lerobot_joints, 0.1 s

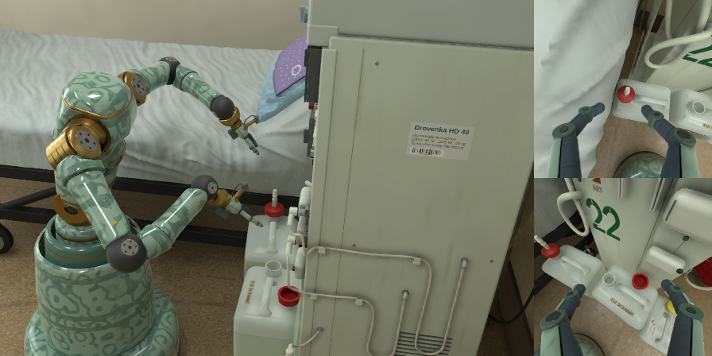R joints 57 37 -56 118 31 -66 119, 485 -35 510, 62 39 -68, 58 -81 7, 75, tips 0 -43 96, 0 43 97. L joints 47 83 -47 125 44 -63 155, 434 320 513, 57 14 -81, 25 -97 0, 36, tips 0 24 96, 0 -23 96. Torso joints 122. Camera 701 -1324 1441, -12 84 -53, 99 15 3
{"right_j1.pos": 57.3, "right_j2.pos": 37.4, "right_j3.pos": -56.4, "right_j4.pos": 118.1, "right_j5.pos": 31.2, "right_j6.pos": -65.9, "right_j7.pos": 119.5, "right_grip.pos": 91, "right_thumb_x.pos": 0.0, "right_thumb_y.pos": -43.3, "right_thumb_z.pos": 96.4, "right_index_x.pos": 0.0, "right_index_y.pos": 43.0, "right_index_z.pos": 97.0, "left_j1.pos": 46.7, "left_j2.pos": 82.8, "left_j3.pos": -46.6, "left_j4.pos": 124.8, "left_j5.pos": 43.9, "left_j6.pos": -63.0, "left_j7.pos": 155.0, "left_grip.pos": 43, "left_thumb_x.pos": 0.0, "left_thumb_y.pos": 23.6, "left_thumb_z.pos": 96.4, "left_index_x.pos": 0.0, "left_index_y.pos": -22.9, "left_index_z.pos": 96.4, "t1.pos": 121.5}

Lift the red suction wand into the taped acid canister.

{"right_j1.pos": 53.2, "right_j2.pos": 34.2, "right_j3.pos": -57.4, "right_j4.pos": 109.3, "right_j5.pos": 25.0, "right_j6.pos": -61.8, "right_j7.pos": 122.6, "right_grip.pos": 91, "right_thumb_x.pos": 0.0, "right_thumb_y.pos": -43.2, "right_thumb_z.pos": 96.5, "right_index_x.pos": 0.0, "right_index_y.pos": 43.2, "right_index_z.pos": 97.1, "left_j1.pos": 43.5, "left_j2.pos": 74.2, "left_j3.pos": -49.4, "left_j4.pos": 119.0, "left_j5.pos": 33.3, "left_j6.pos": -64.2, "left_j7.pos": 159.9, "left_grip.pos": 43, "left_thumb_x.pos": 0.0, "left_thumb_y.pos": 24.3, "left_thumb_z.pos": 96.6, "left_index_x.pos": 0.0, "left_index_y.pos": -23.3, "left_index_z.pos": 96.5, "t1.pos": 120.8}
